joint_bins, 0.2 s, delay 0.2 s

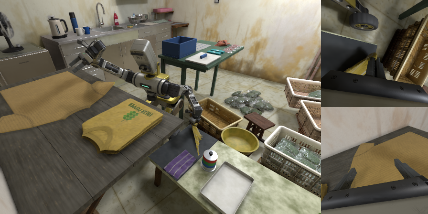R joints 130 33 -77 86 60 -106 -120, 515 -226 640, 81 -35 -46, -39 -92 1, 110. L joints -66 -6 60 138 47 -110 39, -74 365 52, -30 -21 -93, -95 18 27, 3. Torso joints 6. Base. Camera 1018 773 1003, -68 -47 -56, -56 83 -2

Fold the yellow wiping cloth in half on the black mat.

128 128 128 128 128 128 128 255 130 124 130 129 126 126 124 0 128 128 128 128
